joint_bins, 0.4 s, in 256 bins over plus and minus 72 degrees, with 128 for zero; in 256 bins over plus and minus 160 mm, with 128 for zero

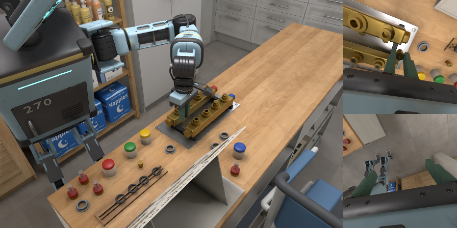R joints 39 132 6 117 -43 91 -157, 307 -394 344, 0 0 -100, 0 -100 0, 110. L joints 126 75 -101 120 -86 90 62, 404 372 112, 0 -1 -100, 30 -95 1, 17. Torso joints 442. Base. Camera 989 -93 763, -62 43 -65, 59 80 -3

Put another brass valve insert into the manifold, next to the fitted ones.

128 128 128 128 128 128 128 255 129 139 134 112 128 137 94 0 128 128 128 128
